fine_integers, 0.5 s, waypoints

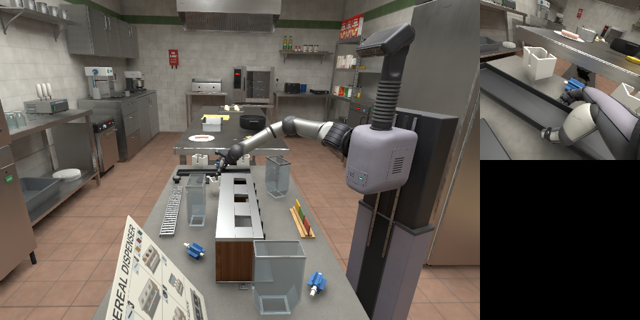R 410 -671 21, 48 -18 -86, -35 -94 0, 52, tips 13 8 105, 19 73 105, 5 73 105, -9 35 49. Base. Camera 823 628 563, -36 -87 -33, -92 38 2
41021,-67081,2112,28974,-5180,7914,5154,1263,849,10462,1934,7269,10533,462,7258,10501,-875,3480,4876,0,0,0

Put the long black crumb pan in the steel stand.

40967,-67058,9042,28969,-5192,7933,3677,1651,4916,9145,1801,5072,10235,439,5004,9904,-873,3530,4772,-15,-2,0
